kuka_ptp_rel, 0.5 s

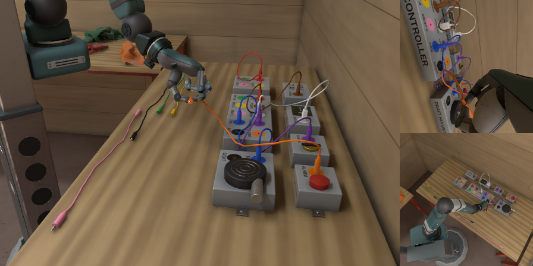R joints 74 26 128 -33 -47, 200 -530 142, -30 -56 -77, 79 -60 14, 1, tips 18 36 106, 18 58 107, 6 45 64. Torso joints 681. Base. Camera -281 -1176 481, 55 70 -46, 79 -62 0

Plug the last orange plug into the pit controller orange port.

PTP_REL {A1 -3.76, A2 4.64, A3 -10.73, A4 1.26, A5 35.29}
GRIP(0.1)
SET_thumb({thumb_x 0.9, thumb_y 3.0, thumb_z -1.2})
SET_index({index_x 1.0, index_y -3.0, index_z -1.2})
